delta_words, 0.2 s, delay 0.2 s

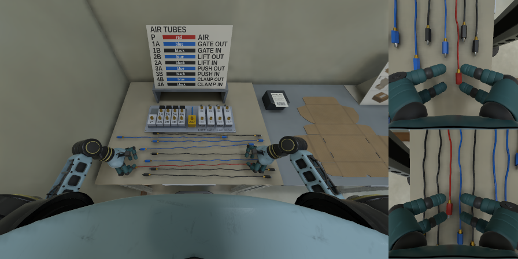R 267 645 188, -43 90 0, -2 0 100, 20, tips 19 -18 109, 19 18 109, -19 19 109, -19 -19 109. L -294 645 178, 42 91 1, 2 0 -100, 20, tips 19 18 109, 19 -18 109, -19 -19 109, -19 19 109. Base. Head 0 60. Camera 681, 0 87 50, 100 0 0

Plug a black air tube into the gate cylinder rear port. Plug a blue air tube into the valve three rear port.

R right 44 up 13 away 91 cw 1 tipright 15 close 1t500500500i500499500m500500500r500500500 L left 61 up 12 away 89 cw 2 tipleft 15 close 1t500500500i500500500m500500500r500501500 B500500500 E499500
